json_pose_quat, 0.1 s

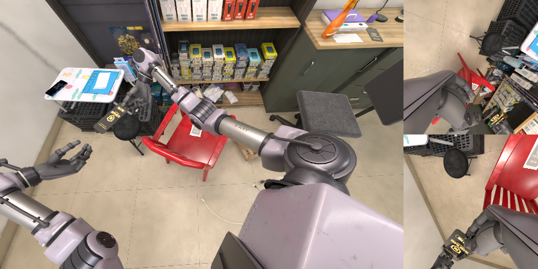R 676 -164 860, 7 100 -1, 0 -1 -100, 0, tips 15 40 124, 21 52 126, 5 51 125, -12 43 56, -28 40 50. L 675 59 861, 1 -100 0, 0 0 100, 30, tips 15 -25 124, 22 -69 125, 5 -69 125, -11 -40 66, -27 -38 60. Base. Head -56 65. Camera 193 -51 1351, 23 -35 -91, -83 -56 0
{"right": {"position": [0.676, -0.164, 0.860], "rotation": [0.704, -0.709, 0.024, -0.025], "gripper": 0.000, "thumb": [0.015, 0.040, 0.124], "index": [0.021, 0.052, 0.126], "middle": [0.005, 0.051, 0.125], "ring": [-0.012, 0.043, 0.056], "little": [-0.028, 0.040, 0.050]}, "left": {"position": [0.675, 0.059, 0.861], "rotation": [0.708, 0.706, 0.004, 0.003], "gripper": 0.030, "thumb": [0.015, -0.025, 0.124], "index": [0.022, -0.069, 0.125], "middle": [0.005, -0.069, 0.125], "ring": [-0.011, -0.040, 0.066], "little": [-0.027, -0.038, 0.060]}, "base": [0.000, 0.000, 0.000], "head": [-0.980, 1.142]}

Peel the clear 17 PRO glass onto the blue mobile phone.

{"right": {"position": [0.678, -0.162, 0.861], "rotation": [0.705, -0.709, 0.023, -0.025], "thumb": [0.017, 0.051, 0.120], "index": [0.021, 0.047, 0.124], "middle": [0.005, 0.046, 0.122], "little": [-0.027, 0.039, 0.051]}, "left": {"position": [0.676, 0.062, 0.862], "rotation": [0.708, 0.706, 0.003, 0.003], "thumb": [0.015, -0.024, 0.124], "index": [0.023, -0.070, 0.125], "middle": [0.005, -0.070, 0.125], "ring": [-0.011, -0.040, 0.067]}, "base": [0.023, 0.028, -0.026]}
